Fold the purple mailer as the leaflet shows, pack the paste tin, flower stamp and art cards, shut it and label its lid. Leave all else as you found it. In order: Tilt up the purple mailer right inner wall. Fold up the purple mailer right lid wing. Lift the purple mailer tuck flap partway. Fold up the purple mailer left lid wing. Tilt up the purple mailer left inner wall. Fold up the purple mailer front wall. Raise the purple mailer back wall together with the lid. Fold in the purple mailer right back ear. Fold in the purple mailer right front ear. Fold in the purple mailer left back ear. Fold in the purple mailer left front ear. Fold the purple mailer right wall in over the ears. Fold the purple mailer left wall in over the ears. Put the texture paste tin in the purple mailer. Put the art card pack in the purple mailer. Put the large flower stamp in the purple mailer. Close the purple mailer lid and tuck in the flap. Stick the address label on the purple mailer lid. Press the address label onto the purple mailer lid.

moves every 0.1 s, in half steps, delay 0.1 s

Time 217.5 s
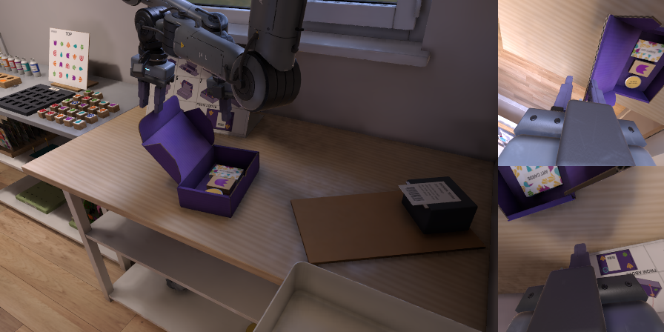C534 R479627506500600500409500541000e414534547 L434598467477597508591525468033e507555396

hold
L500500500500500500497
hold
L498500499500500500497
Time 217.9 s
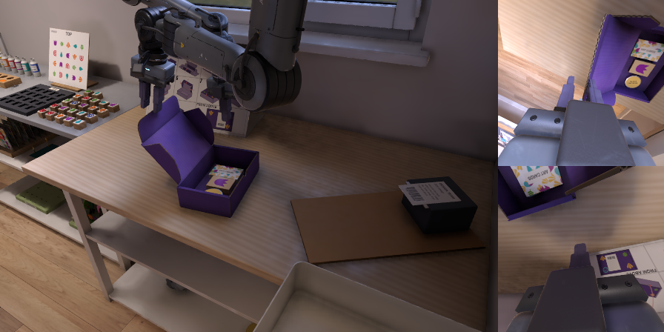C534 R479627506500600500409500541000e414534547 L434598467477597508591525467027e507555396

hold
L500500500500500500497
hold
L500500500500500500497
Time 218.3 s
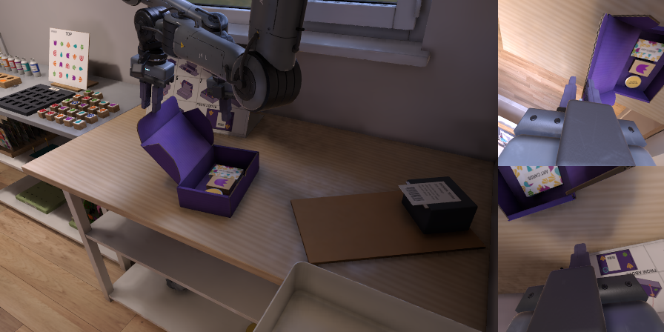C534 R479627506500600500409500541000e414534547 L434598467477597508591524467021e507555396

hold
L500500500500500500497
hold
L500500500500500500497
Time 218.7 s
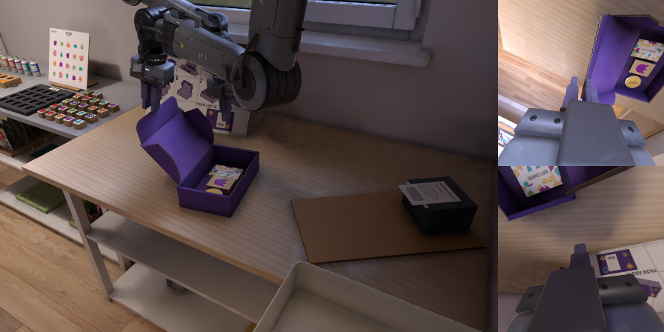C534 R479627506500600500409500541000e414534547 L434598467477597508591524467015e507555396

hold
L500500500500500500497
hold
L500500500500500500497
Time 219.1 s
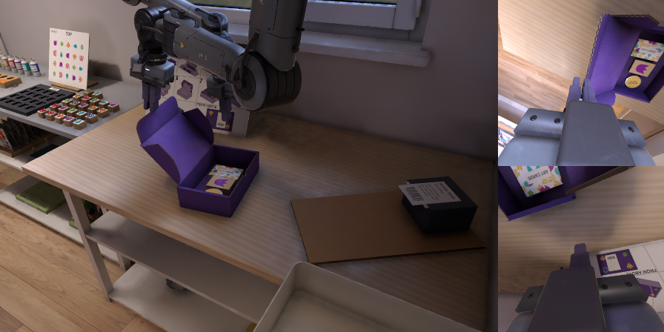C534 R479627506500600500409500541000e414534547 L434598467477597508591524467007e507555396

hold
L500496500
L499484502
L495482502
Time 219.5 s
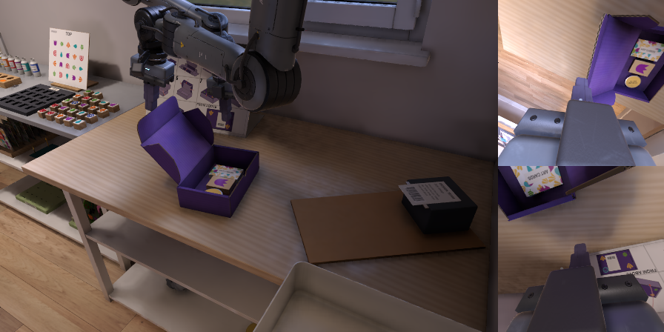C534 R479627506500600500409500541000e414534547 L434597467477597508591524467000e507555396

L485492505
L483506507
L487514506
L493516502
